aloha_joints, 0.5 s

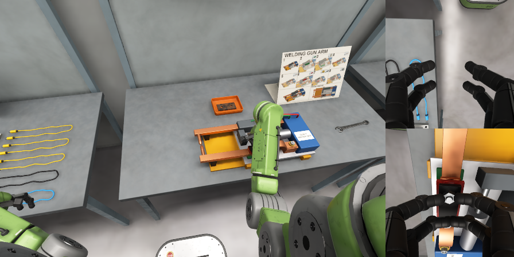R joints 18 0 24 88 119 137 100, 468 -365 104, 2 -17 -99, 99 11 1, 11, tips 18 -14 131, 18 13 131, -18 6 128, -18 -5 127. L joints 57 -16 66 63 60 -148 4, 304 532 165, 0 0 -100, -100 -1 0, 45, tips 19 31 146, 18 -31 146, -18 -31 147, -18 31 146. Torso joints 822. Base. Head -9 54. Camera 105 -10 826, 57 -9 -81, -15 -99 0
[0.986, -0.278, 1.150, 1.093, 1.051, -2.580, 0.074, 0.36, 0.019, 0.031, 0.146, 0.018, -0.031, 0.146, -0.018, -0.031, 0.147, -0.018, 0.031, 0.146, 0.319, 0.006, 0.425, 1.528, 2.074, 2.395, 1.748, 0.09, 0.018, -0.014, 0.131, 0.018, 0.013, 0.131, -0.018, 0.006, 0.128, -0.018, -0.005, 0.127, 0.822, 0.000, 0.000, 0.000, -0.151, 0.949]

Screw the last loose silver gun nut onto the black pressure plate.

[0.987, -0.280, 1.152, 1.093, 1.052, -2.581, 0.075, 0.36, 0.019, 0.031, 0.146, 0.018, -0.032, 0.146, -0.018, -0.031, 0.147, -0.018, 0.031, 0.146, 0.314, 0.069, 0.393, 1.481, 1.898, 2.596, 2.230, 0.00, 0.018, 0.004, 0.119, 0.018, -0.014, 0.111, -0.018, -0.013, 0.114, -0.018, 0.014, 0.114, 0.821, 0.000, 0.000, 0.000, -0.151, 0.949]
